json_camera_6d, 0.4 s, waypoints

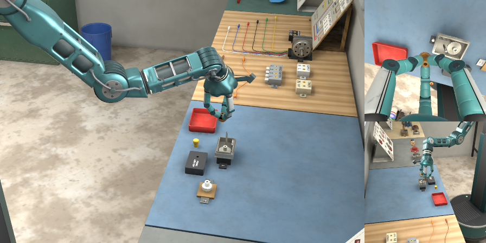R 122 -26 1507, 9 76 64, -46 60 -65, 9, tips 0 -13 152, 11 6 153, -10 6 152. Camera 921, 0 -84 -54
{"arm": {"position": [0.122, -0.026, 1.507], "rotation": [0.881, 0.236, -0.410, -0.464, 0.602, -0.650], "gripper": 0.009, "thumb": [0.000, -0.013, 0.152], "index": [0.011, 0.006, 0.153], "middle": [-0.010, 0.006, 0.152]}}

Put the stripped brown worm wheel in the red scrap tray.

{"arm": {"position": [0.107, -0.048, 1.541], "rotation": [0.717, 0.368, -0.592, -0.662, 0.624, -0.415], "gripper": 0.000, "thumb": [0.000, -0.009, 0.150], "index": [0.001, 0.000, 0.147], "middle": [-0.002, 0.001, 0.148]}}
